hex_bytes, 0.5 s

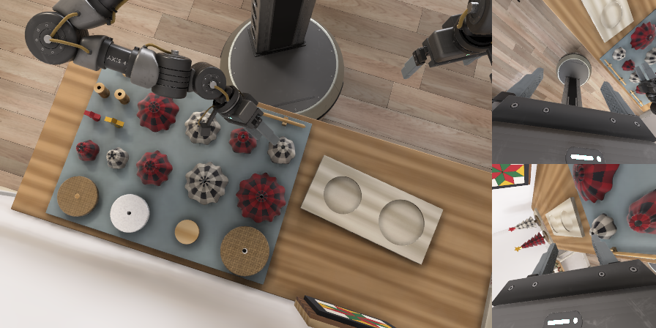R 48 1024 229, 64 61 -46, -51 79 34, 65. L 363 773 311, 0 100 0, -97 0 -23, 110. Base. Camera 1182, 0 99 16, 100 0 0

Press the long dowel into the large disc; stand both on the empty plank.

6A88DD7F7780757C7C695800800800800800800000800800800
